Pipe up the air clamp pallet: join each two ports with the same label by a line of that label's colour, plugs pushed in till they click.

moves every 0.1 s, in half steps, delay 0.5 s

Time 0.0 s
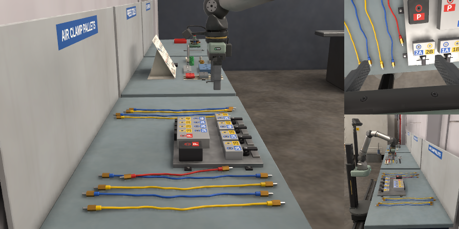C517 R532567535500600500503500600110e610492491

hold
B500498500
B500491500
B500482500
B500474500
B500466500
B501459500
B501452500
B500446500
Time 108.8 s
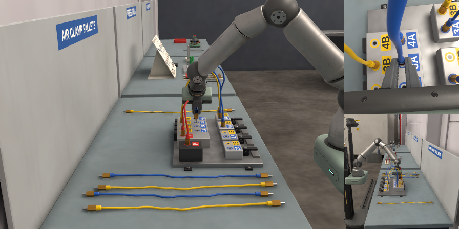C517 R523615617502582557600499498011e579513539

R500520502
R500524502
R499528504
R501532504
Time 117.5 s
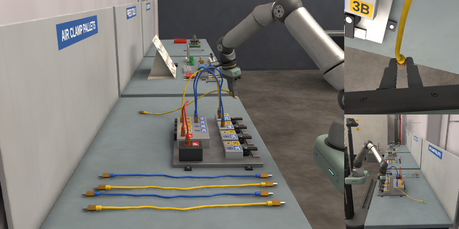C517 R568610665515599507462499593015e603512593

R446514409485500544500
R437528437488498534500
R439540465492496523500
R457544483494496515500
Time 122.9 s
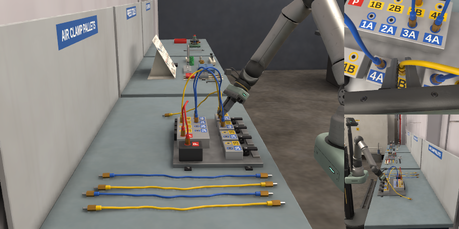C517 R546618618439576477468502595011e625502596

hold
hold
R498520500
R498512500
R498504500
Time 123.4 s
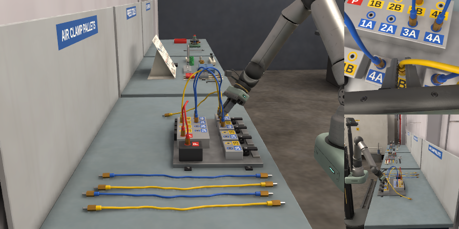C517 R546619618438575477468502595011e625504598

R498496500
R498494500
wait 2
R500500500
hold
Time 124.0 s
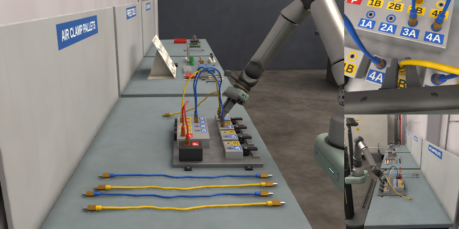C517 R546619618440576477468503595011e625503597

hold
hold
R500500500500500500521
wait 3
R506492501
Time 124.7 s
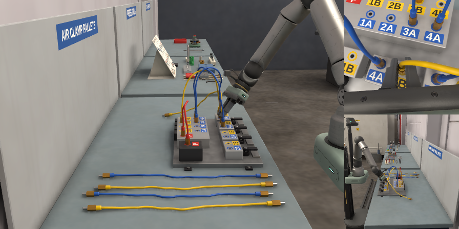C517 R546619618440577478468503595011e625503596

R521472507
R540454514500504500500
R551444518501512496500
R558444524502526492500
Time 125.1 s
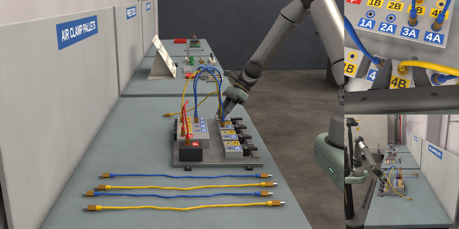C517 R546619618440577478468503595032e625503596

R560446531503546486500
R557450536503562480500
R544456539500566475500
R529464544497564477500
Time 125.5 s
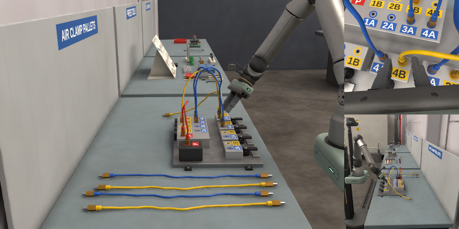C517 R552612620440577479471503596032e628499592

R514470545495560478500
R506476543493556478500
R497482545489558477500
R490484549487560478500
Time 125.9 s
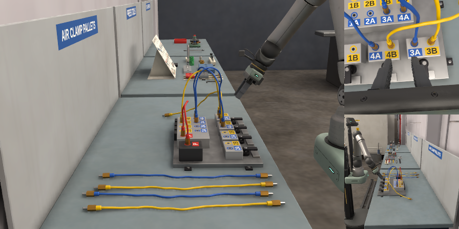C517 R565600628446584503509502600032e634490573

R483486552482562479500
R479490553480566481500
R473494551478566482500
R467498550477564486500
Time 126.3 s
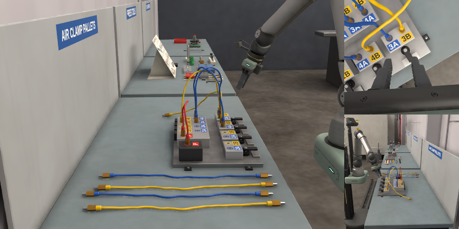C517 R568594637467593518551501586032e631488565

R461502550474564490500
R457506549473564493500
R453510548474564498500
R452512546473564502500
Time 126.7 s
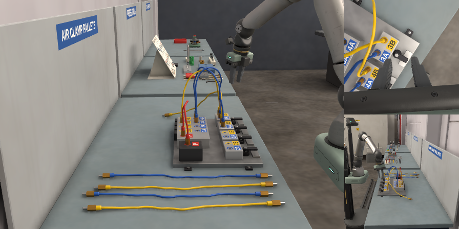C517 R564591649491598515586500552032e619492572

R447514543472564506500
R443518542473564508500
R439522539477564511500
R436526536478564515500
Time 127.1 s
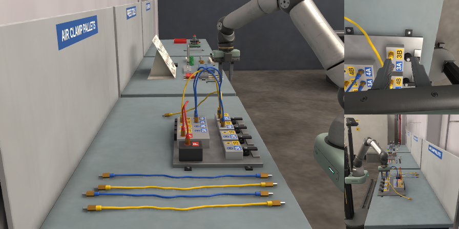C517 R555591660501600496600499505032e603506586

R433528531481564518500
R429532530483566521500
R422536524486566523500
R421540522488566524500
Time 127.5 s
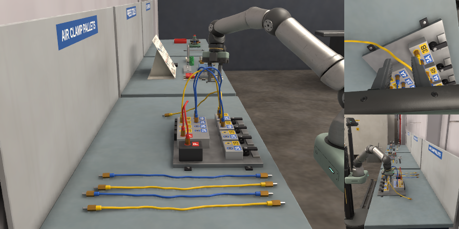C517 R543595669491597477590498457032e595526603

R416544517492566525500
R414548516496566524500
R411548511499566522500
R412550508501564523500
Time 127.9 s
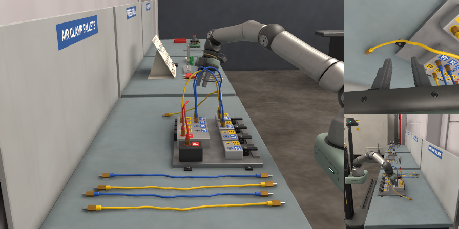C517 R528602676466590473559498419032e594540613

R427544505504554517500
R448532504505540512500
R471516501504522507500
R490504500503508503500
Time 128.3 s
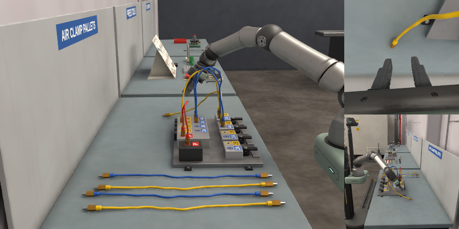C517 R510613679441581491513498401032e591541611

hold
hold
R500522500500500502497
R500542498501500502495
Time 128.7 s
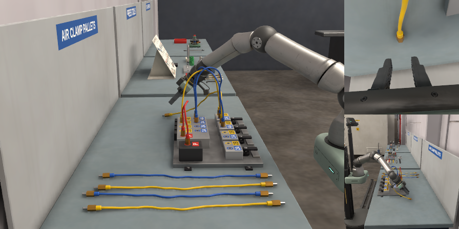C517 R495621680433573515477499403032e585541606

R500550498
R500546498
R500542500
R500532500
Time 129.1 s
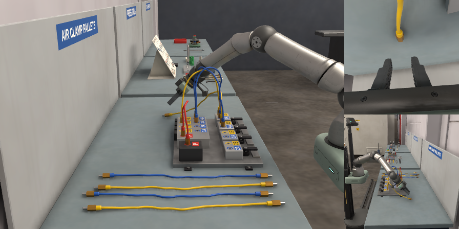C517 R495622680433572517476500403031e584541605

R500518500
hold
hold
R500500500500500500473
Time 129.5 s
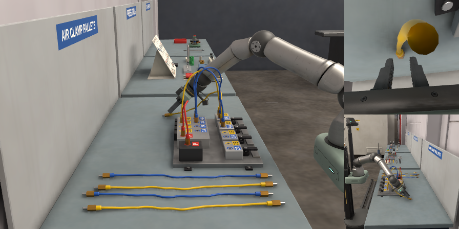C517 R495633680433572517476500403027e584546608

hold
hold
hold
hold
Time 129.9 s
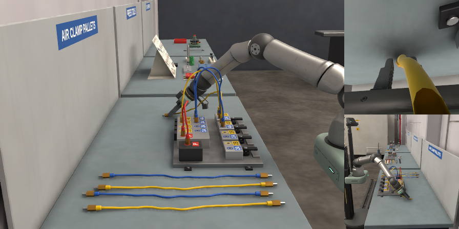C517 R495636680432572517476500403027e584548609

hold
R501472496500498500500
R501442486499494498500
R503432451497480487500
R505438419496464474500
R508430407497456468500
R511420412500454467500
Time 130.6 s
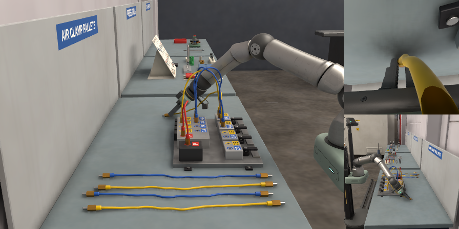C517 R495636680432572517476500403011e584548609

R511410420502454466500
R511406429507454463500
R513408437513456454500
R516416442519458447500
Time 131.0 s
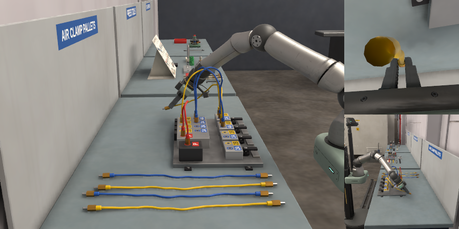C517 R495623670438578506491500400011e583538602

R519450445524462444500
R521486447529468441500
R519526447535476439500
R519554447539480440500
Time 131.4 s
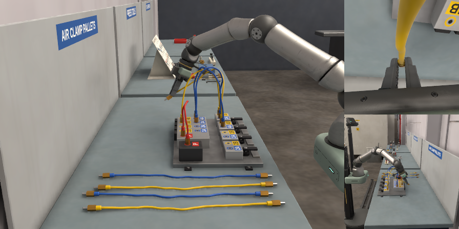C517 R498603652461592490525501403011e580531592

R519572453535484447500
R519576465531490458500
R516568483521494472500
R511550498512498486500
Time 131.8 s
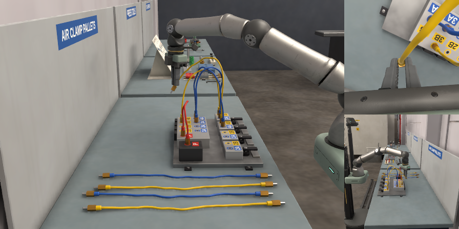C517 R502592640503600502552500414011e571535582

R507528504505500495500
hold
hold
hold
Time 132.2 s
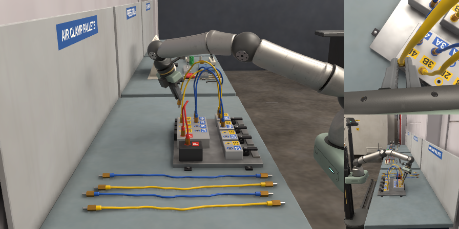C517 R506606631539587530561500421011e560544566

R500508500499500498500
R500514498497500495500
R500516498
R500514500
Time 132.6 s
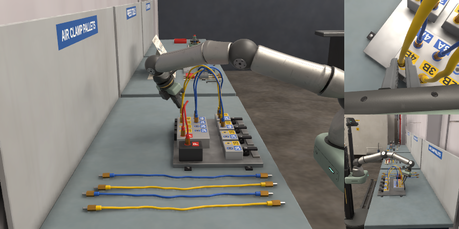C517 R508613630544583535562500422011e558548563

R500514500
R500514500
R500516500
R502520500
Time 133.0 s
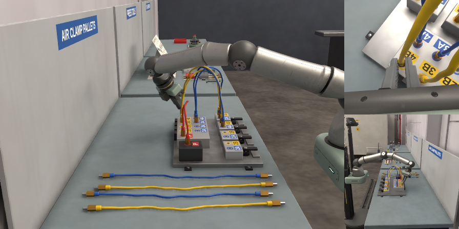C517 R508614630545582534562498422011e558550564

R501522502
R501526502
R501530502
R503532503
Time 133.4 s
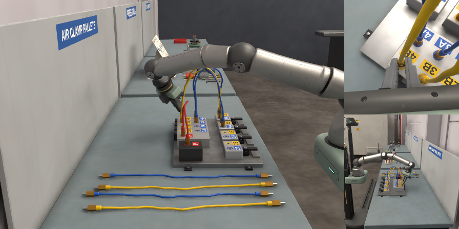C517 R508617630545582534562498422011e557551564

R503534503
R503540503
hold
hold
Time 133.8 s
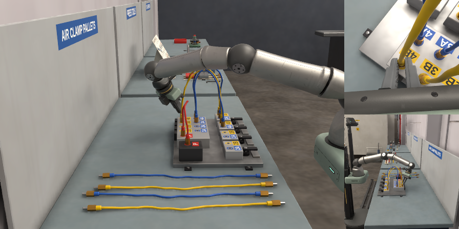C517 R508618630546582535562499422011e557552564

R503528503
R501516502
R501506502
R502496500
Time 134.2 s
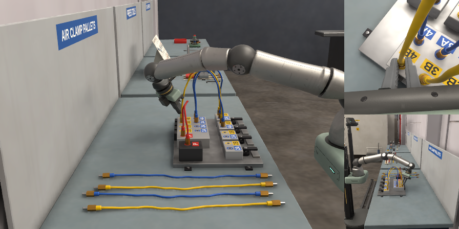C517 R508619630546581536562499422011e556553564

R502494500
hold
hold
R500500500500500500500
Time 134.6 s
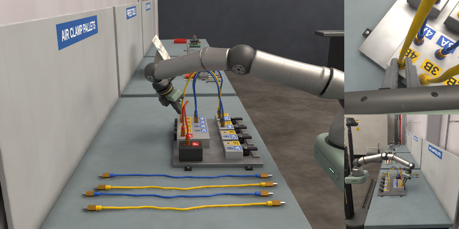C517 R508619630546582535562499422011e557553563

hold
hold
hold
R500500500500500500521
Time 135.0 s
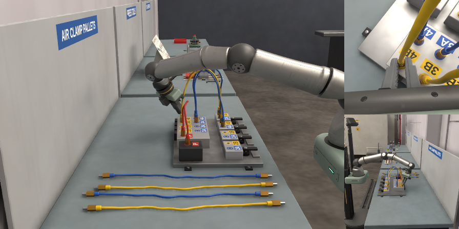C517 R508619630545583534562498422011e557552564

hold
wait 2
R495490497
R484466488500500498500
R469448476498492501500
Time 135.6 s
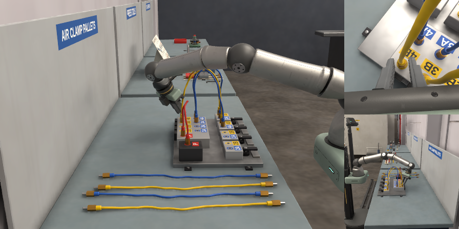C517 R508619630545583534562498422032e557552564

R446448460489472510500
R437450446482454516500
R451452437477444519500
R483452432471440520500
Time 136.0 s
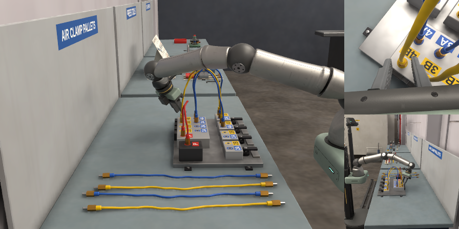C517 R507617630545582534562498422032e557552564

R524454426465442518500
R556456423464446514500
R574462425467450509500
R585472428468454505500
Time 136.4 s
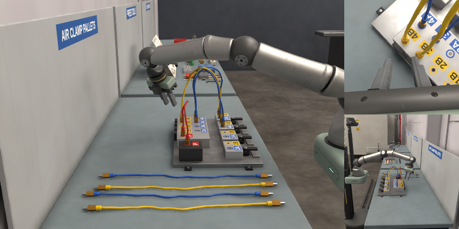C517 R496605620529589535580497440032e558546560

R591480429467458502500
R593484432467460498500
R593490432468462494500
R593496430469460493500
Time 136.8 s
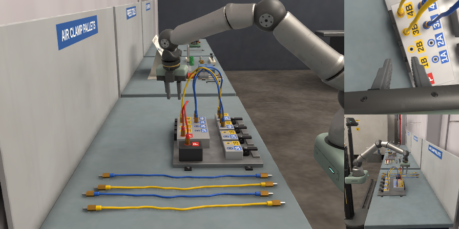C517 R503595603505598518598499481032e575517553

R591504429469458491500
R588510426468458486500
R585516422469456482500
R580524416472452481500
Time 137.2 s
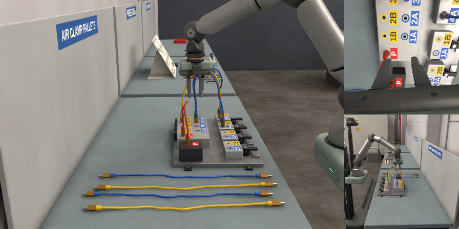C517 R522591588501600495599500514032e595499554

R574532415472450479500
R566540413475448475500
R557550409478446472500
R545556406480446473500
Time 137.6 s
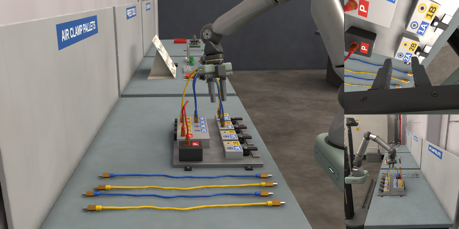C517 R542592571513596475589500545032e607493554

R532562409484446472500
R521564413488446472500
R514566417490448473500
R512558427493454476500
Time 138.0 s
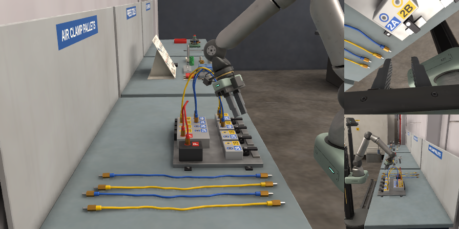C517 R558599552539586468564500577032e606493553

R508546442498464483500
R505530460498476489500
R504514483
hold
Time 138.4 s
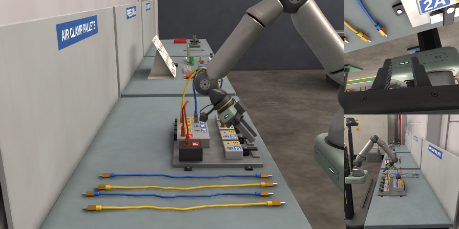C517 R564613531568571481527500596032e589503547

R500500502500500500500
hold
R500500500
R500508500500500500497
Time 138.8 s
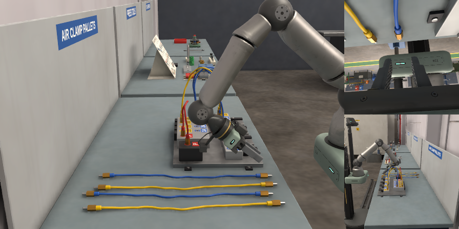C517 R566622520579562498503500600032e576515538

R500528500
R498544500500502500500
R498548500
R498546501500500500497
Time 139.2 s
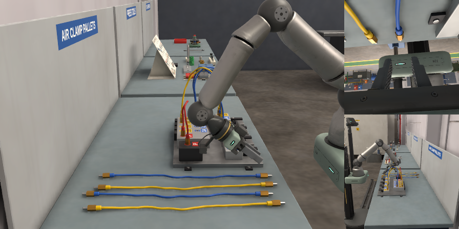C517 R566622520579562498503500600032e575516538

R500538500
R500528500
R500514500
hold
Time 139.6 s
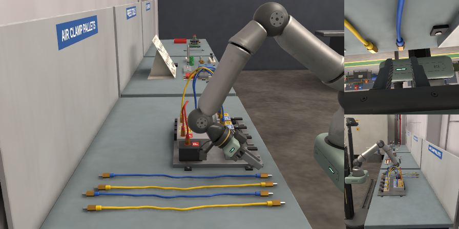C517 R566629520579562497503500600029e572519538

hold
R500500500500500500474
hold
hold
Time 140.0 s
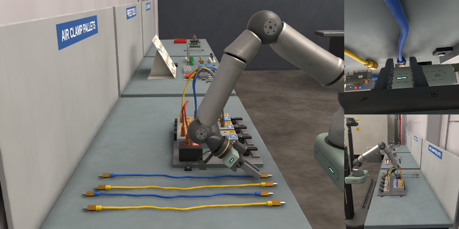C517 R566637520579561498503500600026e568525537

hold
hold
hold
R500474500500500502500
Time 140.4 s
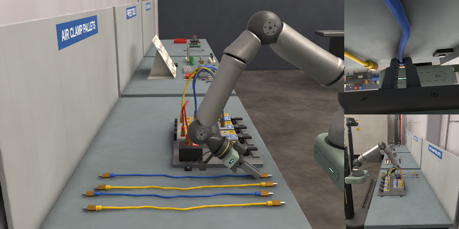C517 R566637520579562498503500600011e568525537

R498446501501496506500
R494436509500484525500
R485440519498472543500
R475440535494464552500
R465440553491460553500
R461444569487460554500
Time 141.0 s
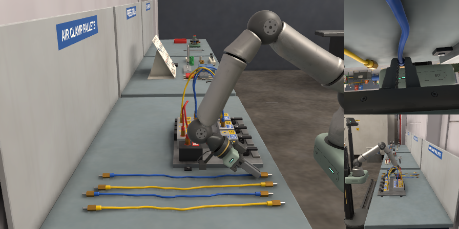C517 R566635520578562497503500600010e569524537

R459450575483462554500
R462458573477464552500
R468466564473464551500
R475476552472468547500
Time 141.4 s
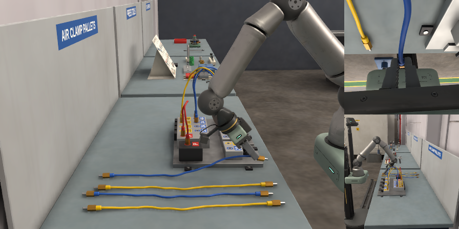C517 R562621525557582509484500599010e586505537

R482486541471472544500
R487494530469474542500
R493496521470478538500
R496502516469480534500e513502540
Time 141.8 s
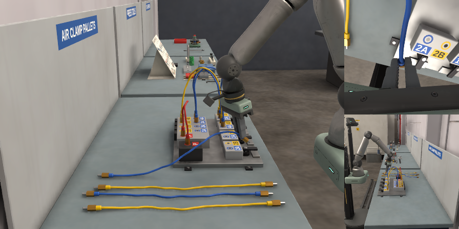C517 R554610540516598507456501590010e610491545

R496514509467480533500e493510562
R493524504467482533500
R490532498477490525500
R491536494488496514500
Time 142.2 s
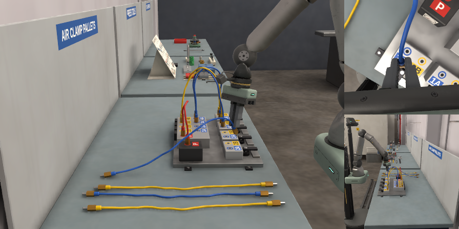C517 R550606550483597484437501577010e625487550

R495522495495498505500
R499508498
hold
hold
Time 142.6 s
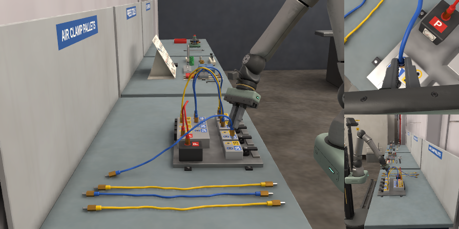C517 R548609552464584459426501568010e624489562

hold
hold
R500502502500500502500
R500508502497500503500
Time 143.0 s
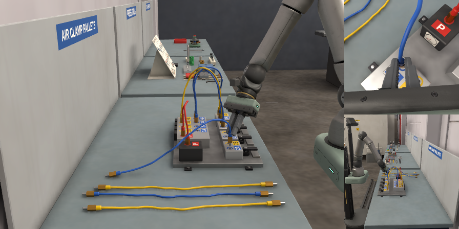C517 R547614551459579454425500566010e619492570

R500512502
R500514500
R502514500
R502514500
